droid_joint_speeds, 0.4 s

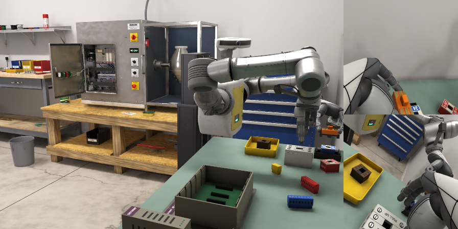R joints -54 119 63 84 150 -92 -81, 469 -513 922, 0 0 -100, -1 100 0, 72, tips 11 7 134, 26 95 135, 7 95 135, -11 44 71. L joints 101 13 -67 83 -129 55 -58, 555 -352 911, -1 -78 -63, -100 1 0, 29, tips 14 -19 134, 17 -82 135, 7 -48 68, -11 -47 60. Torso joints 461. Base. Camera 535 -1584 1218, -44 87 -22, 89 45 -1

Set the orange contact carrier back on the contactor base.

[-0.01, -0.01, -0.01, 0.01, 0.00, 0.02, -0.02, 0.30, 0.000, 0.000, 0.000, 0.000, 0.000, 0.000, 0.000, 0.000, 0.000, 0.000, 0.000, 0.000, 0.01, -0.05, 0.00, -0.07, 0.00, -0.01, -0.01, 0.86, 0.000, 0.000, 0.000, 0.000, 0.000, 0.000, 0.000, 0.000, 0.000, 0.000, 0.000, 0.000, 0.000, 0.000, 0.000, 0.000]
